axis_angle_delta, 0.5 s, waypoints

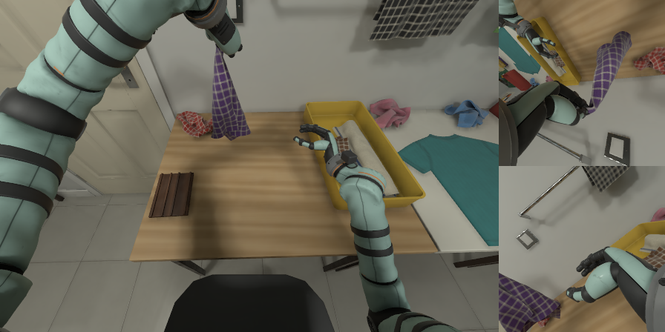R 510 -143 200, 50 86 -9, 86 -51 0, 33, tips 13 16 104, 18 62 106, 4 62 105. L 579 57 408, 94 20 -27, 5 70 71, 0, tips 12 -44 100, 18 -47 105, 4 -43 103. Base. Head 0 46. Camera 143 0 550, 59 0 -81, 0 -100 0

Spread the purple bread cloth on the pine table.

right position: 0.4 1.2 -0.1; rotation: 0.61 -0.53 0.59 0.8; gripper: 3.3; thumb: 0.0 0.1 0.0; index: 0.0 0.0 0.0; middle: 0.0 0.0 0.0
left position: 0.0 0.0 0.0; thumb: 0.5 -2.0 -1.4; index: -0.1 2.1 -1.1; middle: 0.0 0.6 -0.3
base: 0.0 0.0 0.0
